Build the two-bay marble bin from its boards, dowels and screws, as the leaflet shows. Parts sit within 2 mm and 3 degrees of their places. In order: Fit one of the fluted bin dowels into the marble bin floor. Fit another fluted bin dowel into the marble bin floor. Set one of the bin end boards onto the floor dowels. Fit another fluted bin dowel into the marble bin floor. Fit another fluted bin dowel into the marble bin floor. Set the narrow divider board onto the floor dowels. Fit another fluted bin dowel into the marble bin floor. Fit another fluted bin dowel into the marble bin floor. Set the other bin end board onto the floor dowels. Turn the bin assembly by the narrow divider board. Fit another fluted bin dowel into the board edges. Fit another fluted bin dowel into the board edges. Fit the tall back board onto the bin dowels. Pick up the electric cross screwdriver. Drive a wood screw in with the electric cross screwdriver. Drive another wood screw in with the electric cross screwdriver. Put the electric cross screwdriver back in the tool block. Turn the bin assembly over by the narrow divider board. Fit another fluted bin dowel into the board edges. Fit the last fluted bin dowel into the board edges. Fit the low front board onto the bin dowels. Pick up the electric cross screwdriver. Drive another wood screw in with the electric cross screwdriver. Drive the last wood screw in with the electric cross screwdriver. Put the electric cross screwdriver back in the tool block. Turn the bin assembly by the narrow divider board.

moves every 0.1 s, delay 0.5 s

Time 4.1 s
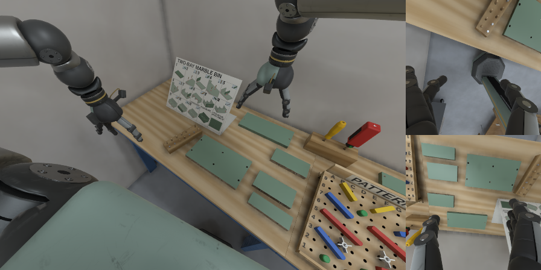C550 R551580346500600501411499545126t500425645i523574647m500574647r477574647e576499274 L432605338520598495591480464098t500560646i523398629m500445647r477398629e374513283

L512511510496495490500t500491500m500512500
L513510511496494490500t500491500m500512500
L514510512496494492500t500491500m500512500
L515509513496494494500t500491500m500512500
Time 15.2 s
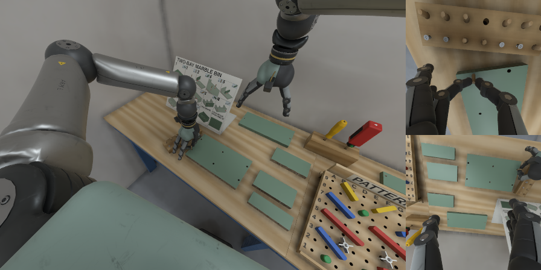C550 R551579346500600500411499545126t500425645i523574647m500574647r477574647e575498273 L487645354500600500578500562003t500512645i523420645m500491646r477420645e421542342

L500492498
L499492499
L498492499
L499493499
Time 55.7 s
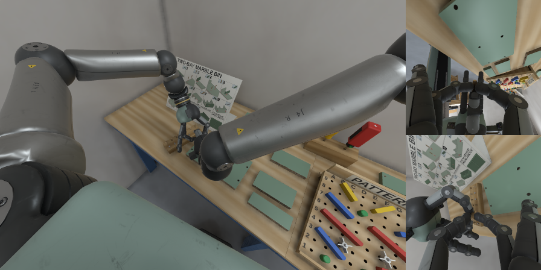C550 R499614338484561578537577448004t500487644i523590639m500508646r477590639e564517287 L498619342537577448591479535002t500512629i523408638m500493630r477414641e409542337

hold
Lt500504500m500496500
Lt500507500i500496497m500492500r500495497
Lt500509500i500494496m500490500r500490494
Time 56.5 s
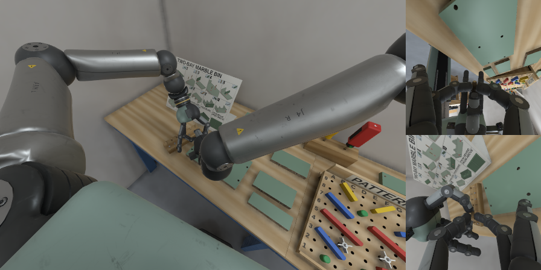C550 R499614338484561578537577448003t500487644i523587641m500508646r477587641e564517287 L498619342537577448591479535008t500515629i523410639m500490630r477413640e409542337

hold
Li500497497r500497498
hold
hold
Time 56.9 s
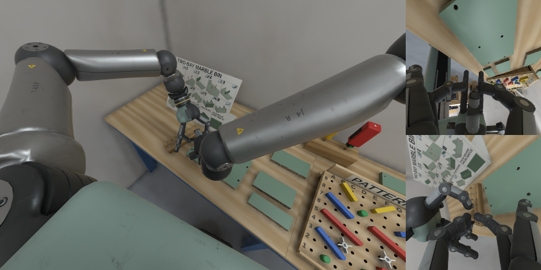C550 R499614338484561578537577448003t500487644i523587641m500508646r477587641e564517287 L498619342537577448591479535023t500522629i523404635m500481631r477404634e409542337

Lr500496497
Lr500496497
Lr500496496
R501498497 Lr500496497
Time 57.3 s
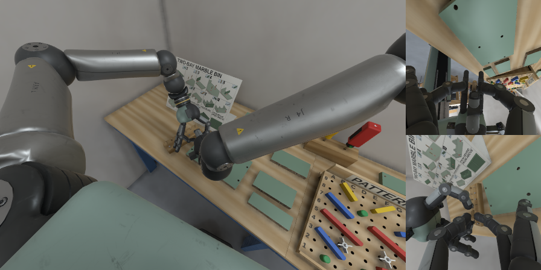C550 R499614338484561578537577447003t500487644i523587641m500508646r477587641e564517287 L498619342537577448591479535024t500522629i523398630m500480631r477405635e409542337

R502494492 Lr500496496
R503489487 Lr500496496
R504485481 L501499498r500498498
R505483478
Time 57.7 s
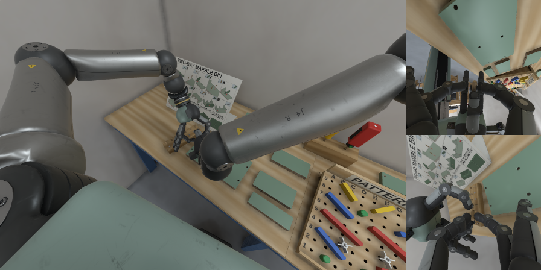C550 R499614338484561578537577447003t500487644i523587641m500508646r477587641e564517287 L498619342537577448591479535024t500522629i523398629m500480631r477401632e409542337

R504487482
R503491489
R502496495
hold
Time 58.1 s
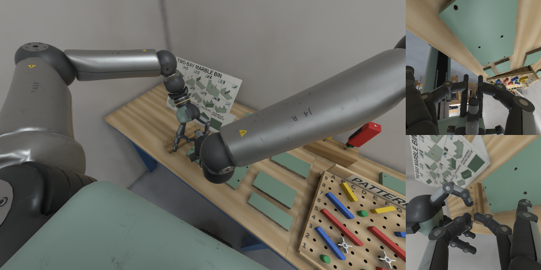C550 R500610333484561578537577448003t500487644i523587641m500508646r477587641e565514285 L498619342537577448591479535024t500522629i523398629m500480631r477397629e409542337

hold
hold
hold
L500500499500501500500
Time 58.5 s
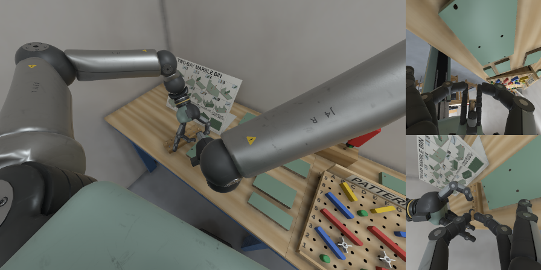C550 R501606329484561578537577448003t500487644i523587641m500508646r477587641e565510284 L498619342537577448591479535024t500522629i523398629m500480631r477397629e409542337

hold
L501499498500500500500
L501499498500499500500
L500500500
L499504506
L497510513
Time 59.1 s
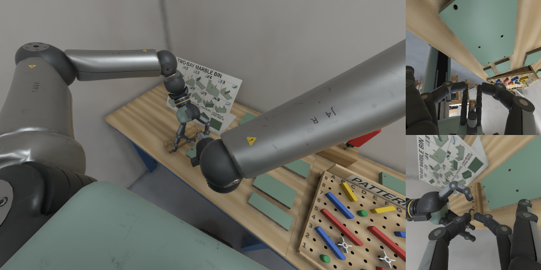C550 R501606329484561578537577448003t500487644i523587641m500508646r477587641e564510284 L498619342537577448592479534024t500522629i523398629m500480631r477397629e410542337

L496516520
L495518524
L496513518
L498508510
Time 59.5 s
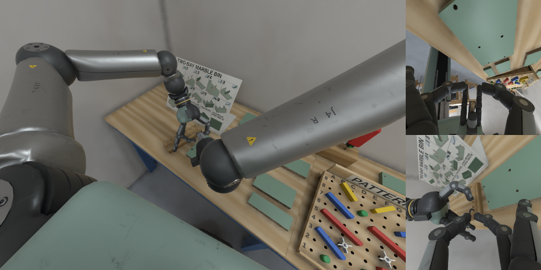C550 R501606329484561578537577448003t500487644i523587641m500508646r477587641e564510284 L498619343537577448591479535024t500522629i523398629m500480631r477397629e410542337

L499503504
hold
hold
hold
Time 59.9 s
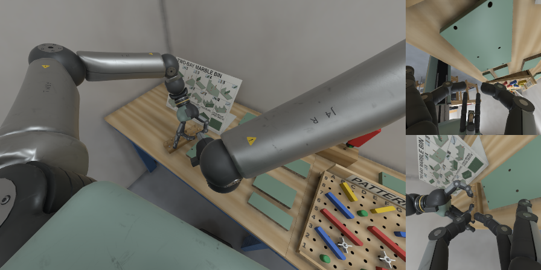C550 R501606329484561578537577447003t500487644i523587641m500508646r477587641e564510284 L496626352537577448591479535024t500522629i523398629m500480631r477397629e415544340

B500501501
B502508507
B506520517
B511535529
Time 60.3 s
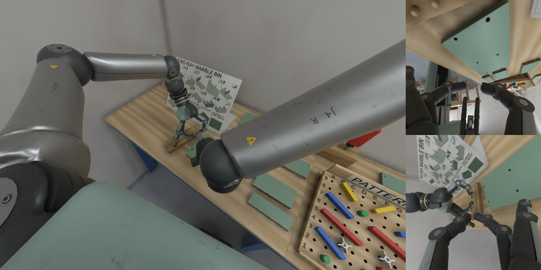C550 R501606328484561578537577448003t500487644i523587641m500508646r477587641e564510284 L495628354537577448591479534024t500522629i523398629m500480631r477397629e416544340

B513545538
B514551543
B514550542
B513545538
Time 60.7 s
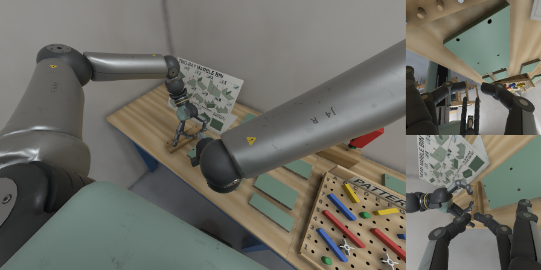C550 R500606329484560578536577448003t500487644i523587641m500508646r477587641e562510285 L494627354537577448592479534024t500522629i523398629m500480631r477397629e414544342

B510535530
B506521519
L504498496
hold
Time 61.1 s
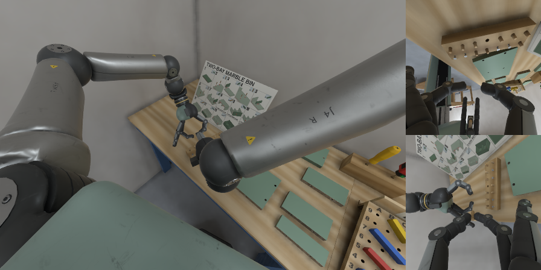C551 R501606328484561578537577447003t500487644i523587641m500508646r477587641e565510282 L495628353537576448591479535024t500522629i523398629m500480631r477397629e417544339

hold
hold
hold
hold
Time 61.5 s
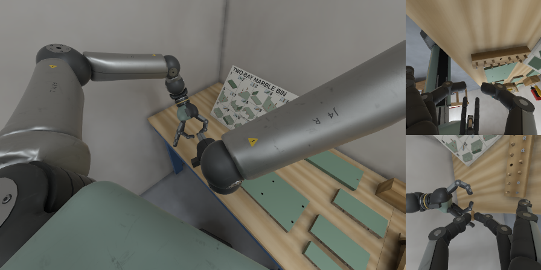C551 R502606328484561578537577447003t500487644i523587641m500508646r477587641e567510282 L497628353538576448591479535024t500522629i523398629m500480631r477397629e418544339

hold
hold
hold
hold
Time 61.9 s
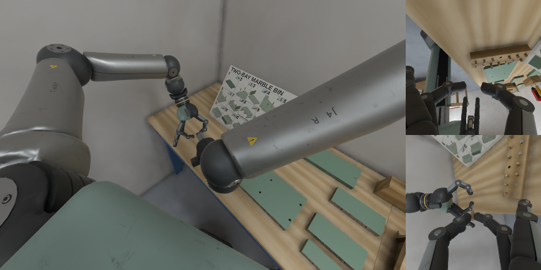C550 R501606329484561578537577448003t500487644i523587641m500508646r477587641e564510284 L495628354537577448592479534024t500522629i523398629m500480631r477397629e416544341

R512507497495501501500
R525516496488503501500
R536523495480506501500
R541525494473509502500
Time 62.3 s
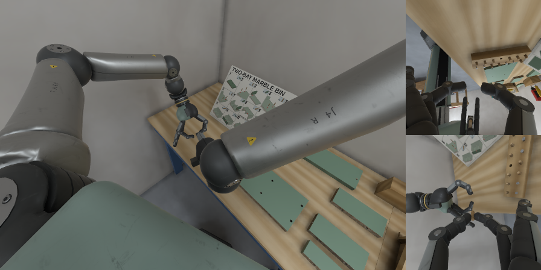C550 R501606328484561578537577448003t500487644i523587641m500508646r477587641e564510284 L495628354537577448591479535024t500522629i523398629m500480631r477397629e416544340

R540525493470510501500
R538524494470511500500
R538524495470512498500e516512498
R538526495471512497500e509513502
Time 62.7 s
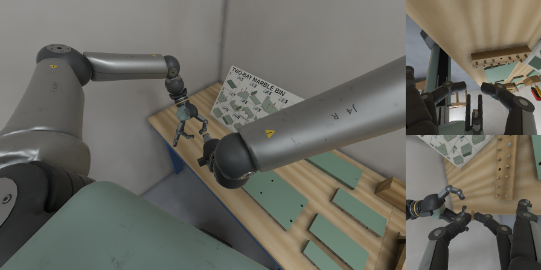C550 R509611327486569571534570438003t500487644i523587641m500508646r477587641e572512283 L495628354537577448591479535024t500522629i523398629m500480631r477397629e417544340

R536528495475511497500e502518507
R532530495480509497500
R520525497487506498500
R508518498494502498500
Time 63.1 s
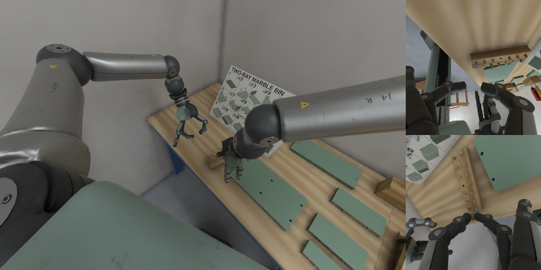C550 R528624324494595531519532407003t500488644i523587641m500508646r477587641e591519279 L495628354537577448591479535024t500522629i523398629m500480631r477397629e416544340

R501509498
R500503498
hold
hold
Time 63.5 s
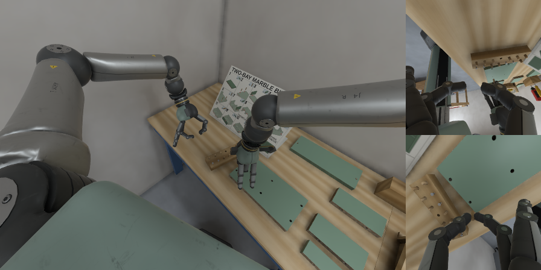C550 R540637322499600502506502400003t500488644i523587641m500508646r477587641e591527282 L495628354537577448591479535024t500522629i523398629m500480631r477397629e416544340

hold
hold
hold
R500499500
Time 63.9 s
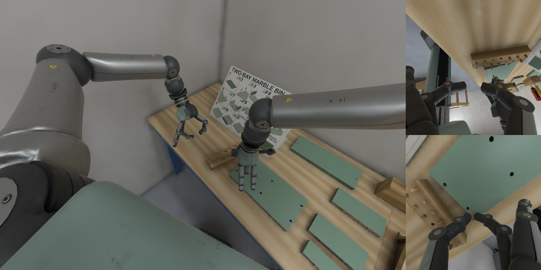C550 R541640322500600500506500400003t500488644i523587641m500508646r477587641e590528283 L495628354537577448591479535024t500522629i523398629m500480631r477397629e416544340

hold
hold
hold
R501503503
R502506508
